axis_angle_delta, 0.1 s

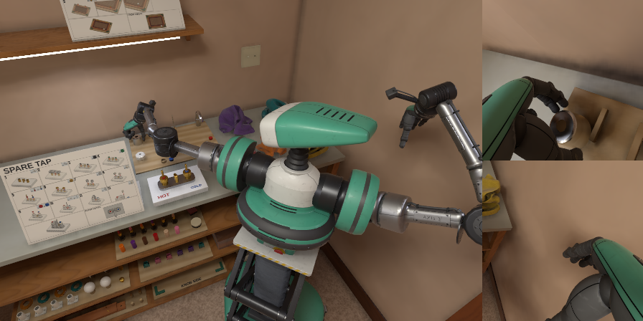R 301 -282 387, 0 0 -100, 100 0 0, 96, tips 15 -12 123, 21 106 124, 4 106 125, -13 107 122, -28 104 102. L 233 889 45, 0 0 -100, 24 -97 0, 59, tips 15 -10 125, 24 -84 126, 6 -84 125, -10 -40 66, -21 -39 60. Base. Camera -602 -126 920, 68 33 -66, 44 -90 0

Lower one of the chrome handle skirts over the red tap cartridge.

right position: 0.0 0.0 0.0; thumb: 0.0 0.0 0.0
left position: 0.0 0.0 0.0; gripper: 4.9; thumb: 0.0 -0.5 0.0; index: 0.0 0.5 0.0; middle: 0.0 0.5 0.0; ring: 0.0 0.0 0.0; little: 0.0 0.0 0.0
base: 0.0 0.0 0.0
